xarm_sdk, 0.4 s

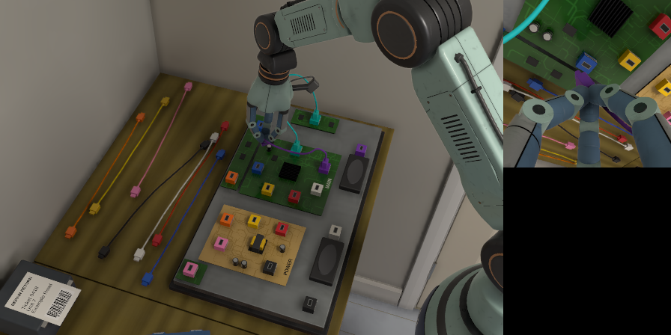R 484 -268 963, 6 11 -99, -11 99 10, 0, tips 0 -5 148, 7 4 148, -5 5 150. Base. Camera 223 588 1907, 21 -61 -76, -95 -33 0
arm.set_servo_cartesian([484.2, -268.5, 963.3, 174.0, 3.9, -174.1])
arm.set_gripper_position(0)
arm.move_thumb(0.0, -4.6, 148.5)
arm.move_index(6.8, 4.4, 148.2)
arm.move_middle(-4.8, 5.3, 149.6)
base.move(0.0, 0.0, 0.0)

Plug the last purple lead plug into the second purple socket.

arm.set_servo_cartesian([429.2, -297.8, 973.6, 162.3, 9.5, -200.1])
arm.move_thumb(0.0, 5.5, 143.6)
arm.move_index(-3.3, -2.6, 142.2)
arm.move_middle(7.2, -4.7, 141.6)
base.move(0.1, -0.2, 0.0)
